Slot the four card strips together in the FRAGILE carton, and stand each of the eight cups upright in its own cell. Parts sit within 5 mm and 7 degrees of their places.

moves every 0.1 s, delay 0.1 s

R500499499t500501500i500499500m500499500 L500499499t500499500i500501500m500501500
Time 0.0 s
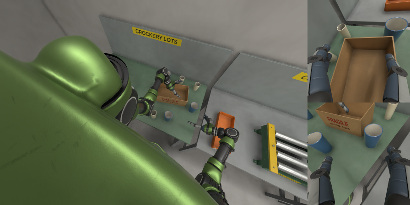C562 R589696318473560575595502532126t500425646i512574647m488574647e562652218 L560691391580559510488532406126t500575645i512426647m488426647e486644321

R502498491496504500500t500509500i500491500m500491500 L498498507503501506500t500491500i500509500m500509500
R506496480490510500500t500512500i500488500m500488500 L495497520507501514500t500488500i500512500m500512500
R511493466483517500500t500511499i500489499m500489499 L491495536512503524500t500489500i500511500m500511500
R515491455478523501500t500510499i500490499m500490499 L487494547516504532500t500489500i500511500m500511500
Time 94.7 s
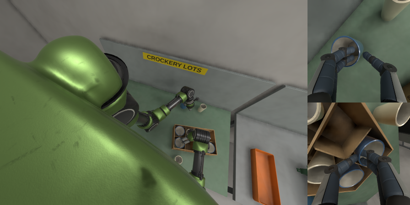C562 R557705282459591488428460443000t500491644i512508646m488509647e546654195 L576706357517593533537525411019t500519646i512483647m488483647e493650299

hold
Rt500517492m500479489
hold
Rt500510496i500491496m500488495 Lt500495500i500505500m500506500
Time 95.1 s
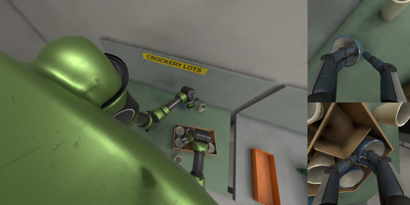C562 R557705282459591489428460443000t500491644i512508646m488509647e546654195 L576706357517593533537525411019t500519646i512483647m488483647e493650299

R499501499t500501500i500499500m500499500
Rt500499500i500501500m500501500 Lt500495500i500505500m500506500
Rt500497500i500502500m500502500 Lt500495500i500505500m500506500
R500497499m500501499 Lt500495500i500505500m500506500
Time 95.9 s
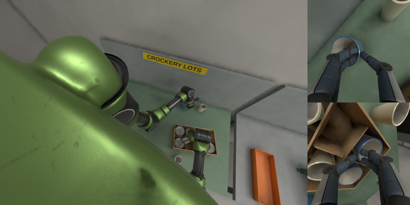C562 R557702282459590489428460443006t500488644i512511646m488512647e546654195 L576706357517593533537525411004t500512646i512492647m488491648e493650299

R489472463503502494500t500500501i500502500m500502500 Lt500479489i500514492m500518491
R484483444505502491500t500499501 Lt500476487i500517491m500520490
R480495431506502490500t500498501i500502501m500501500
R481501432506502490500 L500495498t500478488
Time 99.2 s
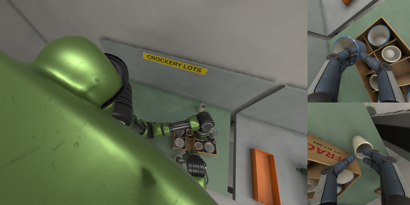C562 R550701251474597499421478443018t500482645i512517647m488517647e546641156 L595684286563577502440551439000t500509645i512492647m488492647e487653285

R499515500 L508538500500500510500
R499511500 L508537500500500510500
L506532500499500509500
L504526500499500507500
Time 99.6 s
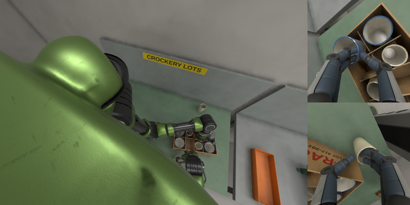C562 R550706251474597499421478443018t500482645i512517647m488517647e546641156 L597697286555584502434544439000t500509645i512492647m488492647e493651285

L503519500500500505500
L502513500500500504500
L501507500
hold
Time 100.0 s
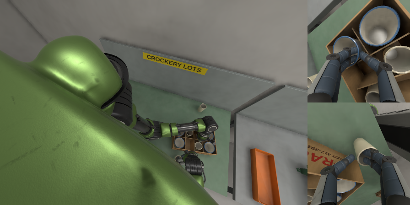C562 R550707252474597499421478443018t500482645i512517647m488517647e546641157 L599704286548588501431538438000t500509645i512492647m488492647e498650286

hold
hold
hold
hold
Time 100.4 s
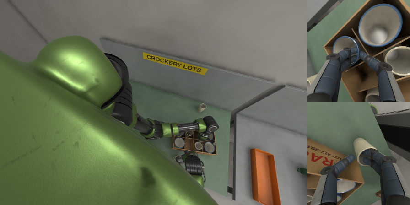C562 R550707252474597499421478443018t500482645i512517647m488517647e546642157 L599705286547588501431537438000t500509645i512492647m488492647e499650286

L498499500
hold
hold
Rt500504500i500494500m500495500 L498500500t500490496i500510495m500511495
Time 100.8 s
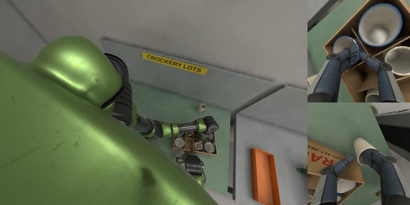C562 R550707252474597499421478443018t500482645i512517647m488517647e546642157 L599705286547588501431537438000t500509645i512492647m488492647e499650286

Lt500501500i500501500m500501500
Rt500504500i500494500m500495500 Lt500502500i500499500m500499500
Rt500504501i500494500m500495500 L498498500t500503500i500498500m500498500
Rt500504500i500494499m500495500 L497493500t500504500i500497499m500497499
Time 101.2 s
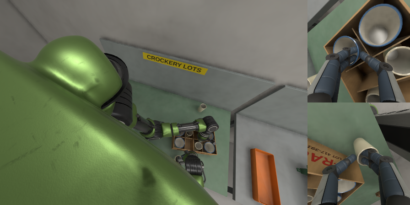C562 R550707252474597499421478443009t500486645i512512647m488512647e546642157 L599705286547588501431538438003t500510645i512490647m488489648e499650286

Rt500499500i500499499m500495500 L497485500
Rt500505498i500495498m500497498 L498473502500499500500t500503500
Rt500514494i500489496m500491496 L501464508499496501500t500501500m500498500
Rt500522489i500484493m500486493 L505464523497487502500i500499500
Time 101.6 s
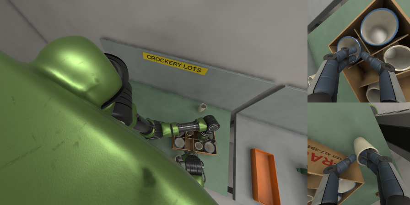C562 R550707252474597499421478443005t500487646i512509647m488509647e546641157 L599700286547588501431538438010t500514645i512487646m488487647e499650286

Rt500520490 L510470541494478503500
Rt500518491i500484493m500485493 L514481557492469505500m500500499
R499498500 L516489568490464506500t500501501
R499492500 L518495573490460506500
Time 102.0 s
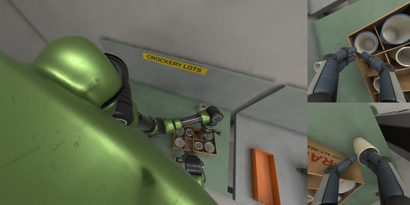C562 R550707252474597499421478443002t500490644i512509647m488509646e546642157 L602692299543590506447531421010t500514645i512487646m488486647e503648289

R499482500 L518498575490459506500
R499467500 L518501574492458506500
R500453501 L518504574494458506500
R504440507500497501500t500519491i500483492m500484493 L517507571498459508500
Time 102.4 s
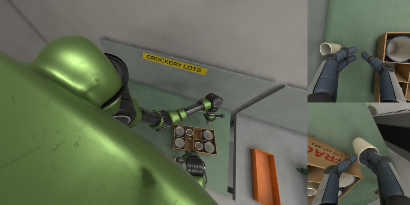C562 R550701251474597499420478443002t500490644i512509647m488509646e546641156 L608692322532594513485519403011t500515646i512487646m488486646e512643298

R511435516499495501500t500521489i500481490m500482491 L517509568500460510500
R524443531499490501500 L515509558502465511500
R536458545498485502500t500520489 L512508547503471510500
R544475554498482502500i500482491 L507505531503481507500
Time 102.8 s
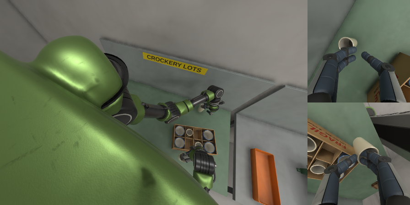C562 R554683257473596497424477439002t500490644i512508647m488509646e543645163 L613695343513597522524519405011t500515646i512487646m488486646e522635308

R547486556498482502500
R542493549498484501500
R533495539498487501500
R521497525
